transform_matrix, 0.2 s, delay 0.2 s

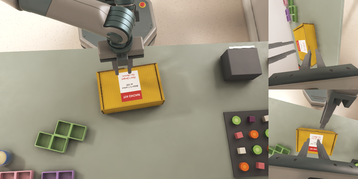R 638 -17 139, 8 -1 -100, 3 100 -1, 32. L 559 19 80, 74 -3 -67, -67 1 -74, 19. Base. Camera 923 -28 899, -26 5 -96, 16 99 1
right matrix: -0.997 0.025 0.078 0.638 0.024 1.000 -0.011 -0.017 -0.079 -0.009 -0.997 0.139; gripper: 0.032
left matrix: -0.029 -0.670 0.742 0.559 -1.000 0.014 -0.027 0.019 0.007 -0.742 -0.670 0.080; gripper: 0.019
base: 0.000 0.000 0.000

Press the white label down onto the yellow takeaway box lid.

right matrix: -0.997 0.024 0.077 0.631 0.023 1.000 -0.012 -0.093 -0.077 -0.010 -0.997 0.177; gripper: 0.040
left matrix: -0.029 -0.670 0.742 0.555 -1.000 0.019 -0.022 0.072 0.001 -0.742 -0.670 0.124; gripper: 0.040
